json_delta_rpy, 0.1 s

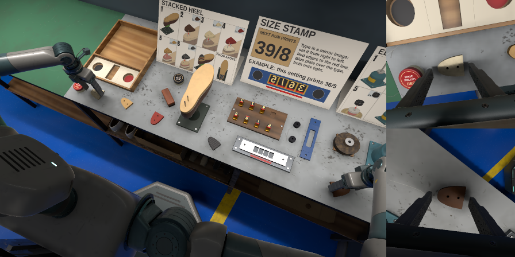R 441 -743 34, 0 0 -100, -40 92 0, 85. L 511 430 35, -1 0 -100, -8 -100 0, 83. Camera 112 -326 991, 35 21 -91, 36 -93 -7

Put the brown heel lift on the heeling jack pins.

{"right": {"position": {"x": 0.0, "y": 0.0, "z": -3.9}}}
